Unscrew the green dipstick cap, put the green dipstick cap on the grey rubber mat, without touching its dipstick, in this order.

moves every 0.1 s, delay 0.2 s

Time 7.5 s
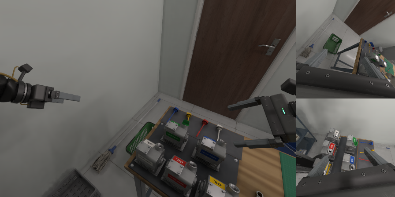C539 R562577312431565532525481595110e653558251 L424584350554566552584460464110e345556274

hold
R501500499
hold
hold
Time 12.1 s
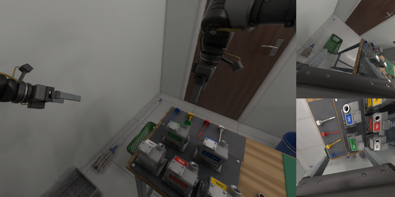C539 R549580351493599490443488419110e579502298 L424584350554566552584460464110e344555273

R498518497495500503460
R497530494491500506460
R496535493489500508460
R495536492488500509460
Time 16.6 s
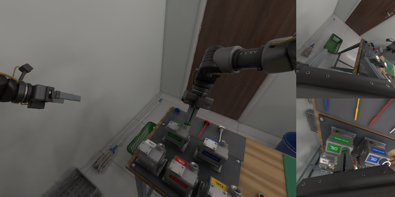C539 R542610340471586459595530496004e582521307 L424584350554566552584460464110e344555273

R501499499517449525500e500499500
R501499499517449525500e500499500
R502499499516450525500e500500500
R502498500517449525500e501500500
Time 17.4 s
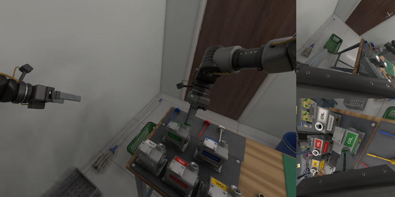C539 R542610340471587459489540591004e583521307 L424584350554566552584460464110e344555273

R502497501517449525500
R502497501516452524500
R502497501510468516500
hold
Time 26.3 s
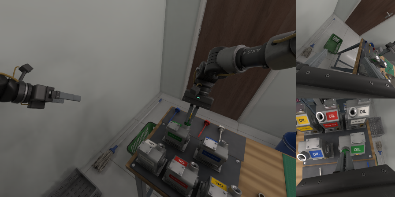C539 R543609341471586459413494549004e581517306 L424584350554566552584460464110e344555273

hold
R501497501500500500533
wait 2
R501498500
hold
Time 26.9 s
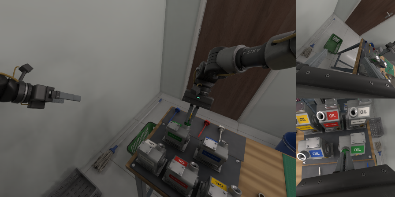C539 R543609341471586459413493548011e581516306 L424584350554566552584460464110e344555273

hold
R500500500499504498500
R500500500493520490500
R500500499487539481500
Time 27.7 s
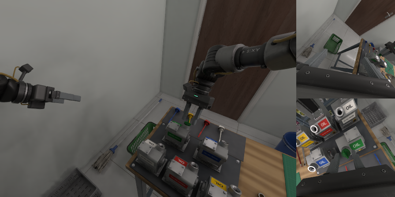C539 R543609341471586459442518579037e581518307 L424584350554566552584460464110e344555273

R500500499482553474500
R500500500483553475500
R500500500483553474500
R501500500483553475500
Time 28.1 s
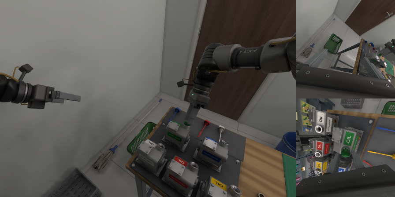C539 R543609341471586459518547586037e582523308 L424584350554566552584460464110e344555273

R500500499482553474500
R500501499482553474500e499506502
R499501499483552474500e498499500
R500500499483552474500e501498499
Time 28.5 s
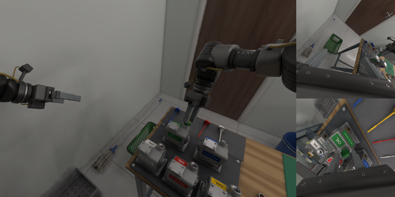C539 R543609341471586459582545536037e583528310 L424584350554566552584460464110e344555273

R500499500483553475500e500500500
R500500500483553475500e500500500
R501501500483553474500e500500500
R500500500482553474500e500501500
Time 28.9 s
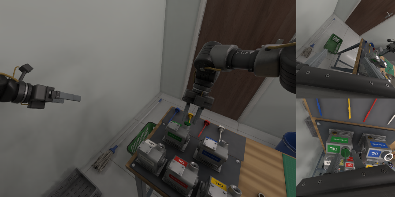C539 R543609341471586459592513462037e583528310 L424584350554566552584460464110e344555273

R500500500483553475500e500502501
R500500499483553475500e501500500
R500500499482554474500e500500500
R500500500482554474500e499500500
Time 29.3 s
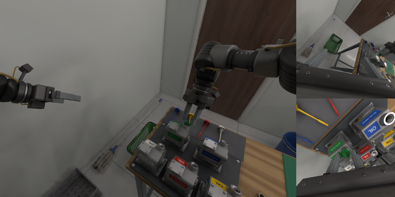C539 R543609341471586459541472413037e583529310 L424584350554566552584460464110e344555273

R500500500483553474500e499500500
R500500500483553474500e500500500
R500500499483553474500e500500500
R501500500482554475500e501500500
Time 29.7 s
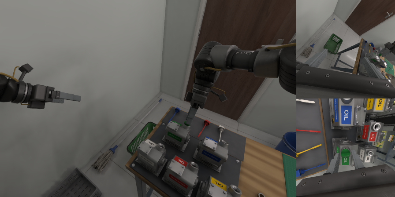C539 R543609341471586459463450422037e583529310 L424584350554566552584460464110e344555273

R501500500482553475500e500500500
R500500500483553475500e501500500
R499500499483553474500
R500500499484550476500e500507502
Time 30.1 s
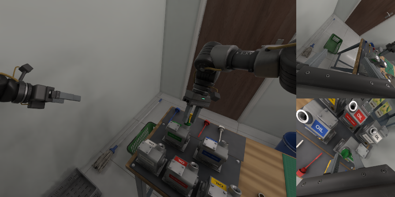C539 R543609341471586459410461482037e583529310 L424584350554566552584460464110e344555273

R500500500489533484500
hold
R500500500499503499500
R500500499500500500463
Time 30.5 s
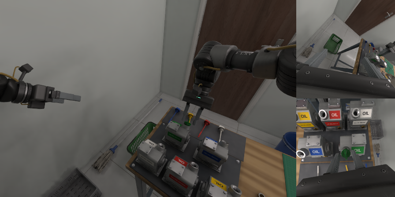C539 R543609341471586459412493546037e583531310 L424584350554566552584460464110e344555273

hold
hold
hold
hold
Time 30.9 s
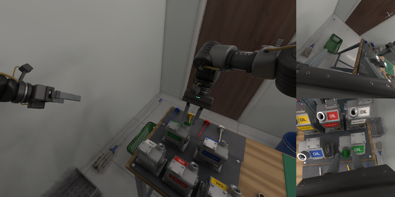C539 R543609340471586459413494548027e583531310 L424584350554566552584460464110e344555273

R501500500
R501500500501497502500
R501500500506480510500
R501500500513461519500
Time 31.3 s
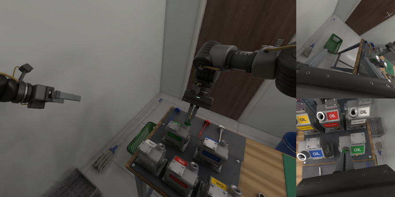C539 R543609340471586459413494548004e583531310 L424584350554566552584460464110e344555273

R501500500517449524500e500483495
R501500500517447525500
R501500500517447525500
R501500500518447525500
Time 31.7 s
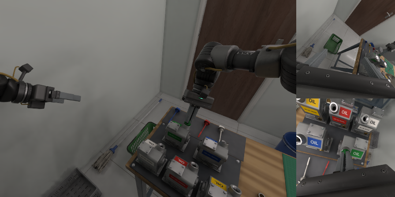C539 R543609341471586459405470506004e583528309 L424584350554566552584460464110e344555273

R501500500518447525500
R501499500518446526500
R500499500518447526500e500494498
R500499500518447526500e501499500
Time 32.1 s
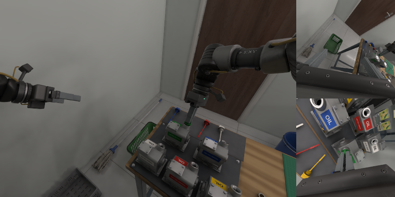C539 R543609341471586458441450437004e582522308 L424584350554566552584460464110e344555273

R500499500518447526500e501500500
R500499500518447526500e501500500
R500499500517447526500e501501500
R500499500517447526500
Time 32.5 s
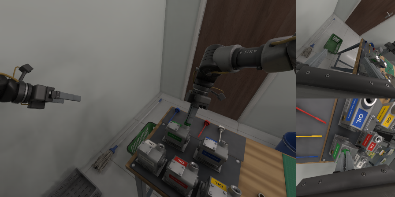C539 R543609341472586459517462409004e582521307 L424584350554566552584460464110e344555273

R500499500517446527500e501499499
R500499499517447526500e502501500
R501499499517447526500e502501500
R501499499517447526500e502500500
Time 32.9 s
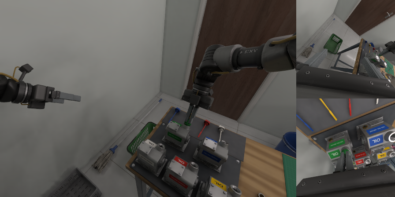C539 R543609341472587459582499442004e582520307 L424584350554566552584460464110e344555273

R501499499517447526500e501500500
R501499499516447526500e500500500
R501499499517447526500e500500500
R501499499517447526500e500500500
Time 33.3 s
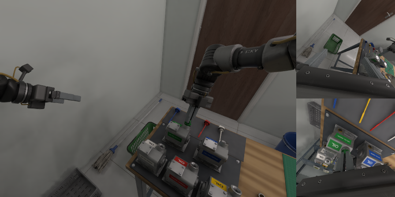C539 R543609341472587459592536513004e582521307 L424584350554566552584460464110e344555273

R501499500517446526500e499500500
R501498500517446526500e499500500
R502498500517447526500
R502498500517447526500e499499500
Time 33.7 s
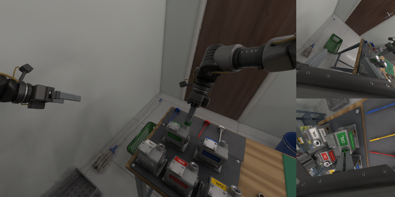C539 R543609341471587459542550576004e582520307 L424584350554566552584460464110e344555273

R502498500517447526500
R502497501517447526500e498496499
R502497501517447526500
R502497501516450524500
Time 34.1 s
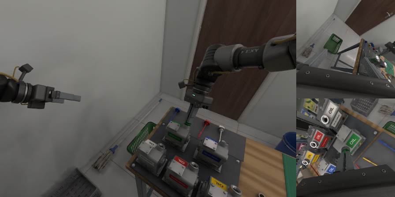C539 R543609341471586459464530588004e582520307 L424584350554566552584460464110e344555273

R502497501511467516500
R502497501505485507500
hold
hold
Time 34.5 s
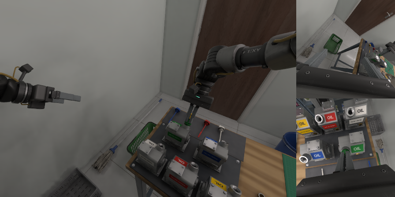C539 R543609341471586459414495551004e581517306 L424584350554566552584460464110e344555273

R502497501500500500533
hold
hold
hold
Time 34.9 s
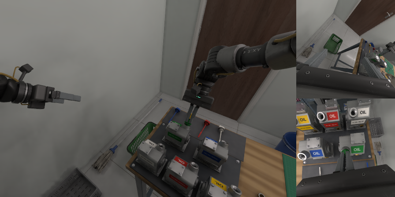C539 R543609341471586459413493548006e581517306 L424584350554566552584460464110e344555273

hold
hold
R500500500498504498500
R500500500493520490500
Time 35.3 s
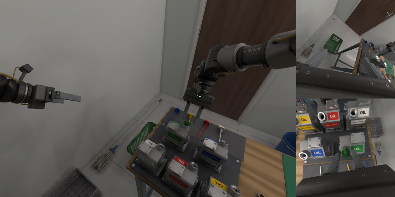C539 R543608341471586459413493548037e581516306 L424584350554566552584460464110e344555273

R500500500487539481500
R500500500484550476500
R500500500483552475500
R500501500483553474500
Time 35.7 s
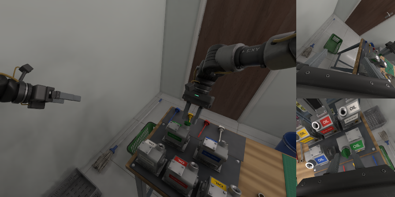C539 R543608341471586459435514574037e581518306 L424584350554566552584460464110e344555273

R500501499483553474500
R500500499482553474500
R500500500482553474500
R500500500483553474500
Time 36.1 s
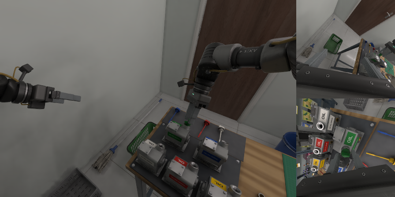C539 R543608341471587459508545589037e582522308 L424584350554566552584460464110e344555273

R500500499483553474500
R500500499483553475500e501507502
R500500500483553475500e499503501
R500500499483553474500e499500500
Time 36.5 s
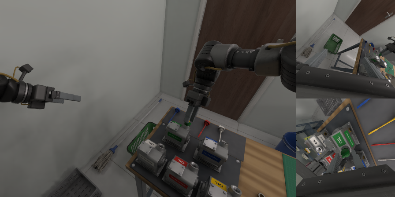C539 R543608341471586459576547544037e583527309 L424584350554566552584460464110e344555273

R500500499483552474500e499500500
R500500499482553474500e499500500
R500500500482553475500e500500500
R500500500483553475500e501500500
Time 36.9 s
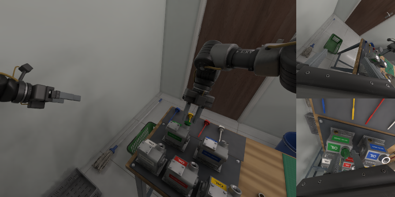C539 R543608341472587459594517471037e583528310 L424584350554566552584460464110e344555273

R500500500483553474500e501500500
R500500500483553474500e500500500
R500500500482553474500e499500500
R500500500482554474500e500500500
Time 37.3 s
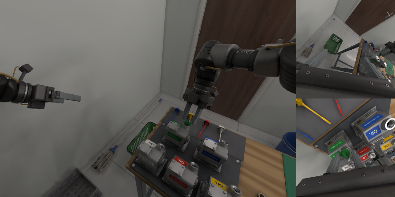C539 R543608341471586459550477417037e583528310 L424584350554566552584460464110e344555273

R500500499482554474500e500500500
R500501499483553475500e501500500
R501500499483553475500e501500500
R501500500483553474500e500500500
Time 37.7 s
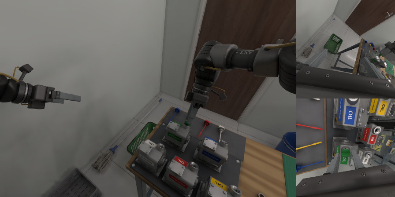C539 R543609341471586459472451417037e582528310 L424584350554566552584460464110e344555273

R500500500482553474500e499500500
R499500500483553475500e498501501
R500500500483553475500e502502500
R500500499483553474500
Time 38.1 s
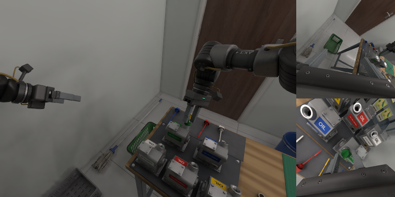C539 R543609341471586458413458473037e582528310 L424584350554566552584460464110e344555273

R501501499483550476500e500504501
R500500500489533484500
R500500500495515493500
hold
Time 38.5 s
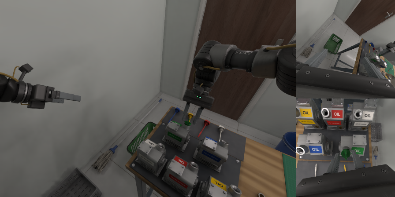C539 R543609341471586458410490543037e582530310 L424584350554566552584460464110e344555273

R501500500500500500463
hold
hold
hold
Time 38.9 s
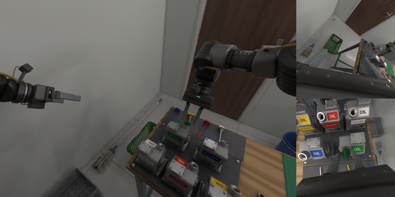C539 R543609341471586458413494549031e582530310 L424584350554566552584460464110e344555273

hold
hold
R500500499501497502500
R500500499507480510500
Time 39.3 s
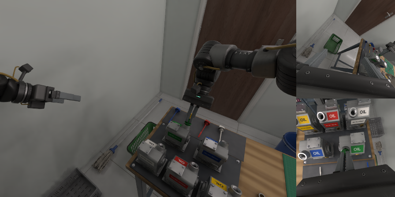C539 R543609341471586459413494548004e582530310 L424584350554566552584460464110e344555273

R500499499513461519500
R501499499517449524500
R501499499518447525500
R501499499518447525500
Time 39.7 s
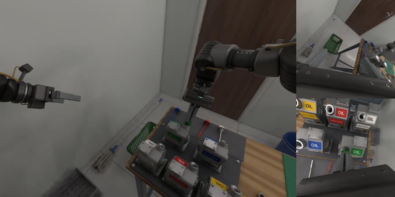C539 R543609341471586459404475516004e583528310 L424584350554566552584460464110e344555273

R501499499518446526500e499484495
R501499499518446526500
R501500499518446526500e500492497
R501500499517447526500
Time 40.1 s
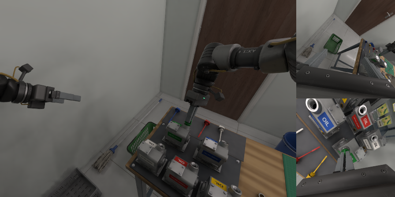C539 R543609341471586459434451444004e582523308 L424584350554566552584460464110e344555273

R501500499517447526500e501500500
R501500499517447526500e502501500
R501500500518446527500e502501500
R501500500517447526500e501501500
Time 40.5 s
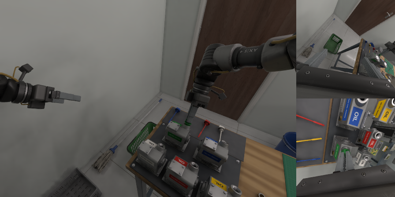C539 R543609341472587459507459409004e582520307 L424584350554566552584460464110e344555273

R501500500517447526500
R501500500517447526500e501500500
R501500500517446527500e501501500
R501500500517447526500e501501500
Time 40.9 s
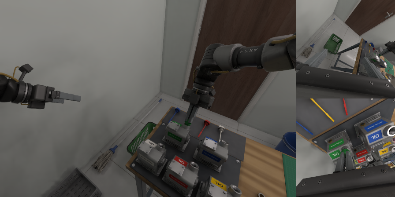C539 R543608341472587459575494435004e582520307 L424584350554566552584460464110e344555273

R501500500517447526500e500500500
R501500500517446526500e500500500
R501500500517446526500e500500500
R501500500517447526500e500500500
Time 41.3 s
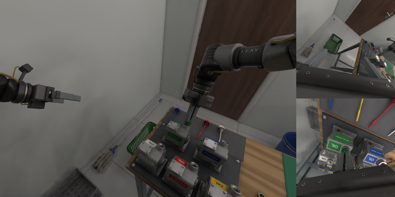C539 R543608341471587459594533503004e582520307 L424584350554566552584460464110e344555273

R501499500517446526500e500500500
R501499500517446526500e499500500
R501499500517446526500e499499500
R501498500517447526500e499499500
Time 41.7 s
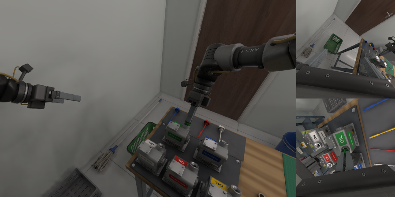C539 R543608341471586459550550570004e582520307 L424584350554566552584460464110e344555273

R501498500517447526500e499499500
R501498501517447526500
R501497501518447526500
R501497501518446526500
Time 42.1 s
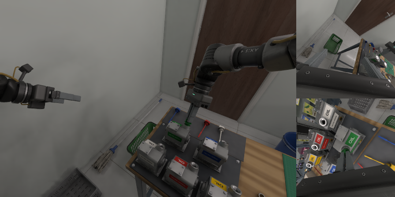C539 R543608341471586459474534590004e582520307 L424584350554566552584460464110e344555273

R501497501516449525500
R501497501510467516500
R501497500505486507500
hold
